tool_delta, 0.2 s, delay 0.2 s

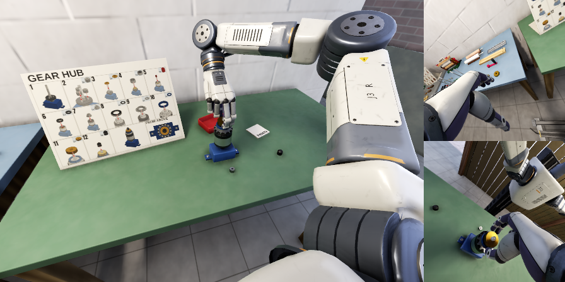R 36 289 438, 0 100 0, 27 0 -96, 42, tips 14 18 124, 24 76 126, 6 75 125, -10 41 62, -22 39 56. L -596 203 -110, 0 100 0, 58 0 -81, 96, tips 15 12 123, 21 -106 124, 4 -106 125, -13 -107 122, -28 -104 102. Base. Head -36 41. Camera 1293, 0 65 76, 100 0 0

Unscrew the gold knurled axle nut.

R501501499500500604499t500500500i501500500m500500500r500500503l501500503 L500501500
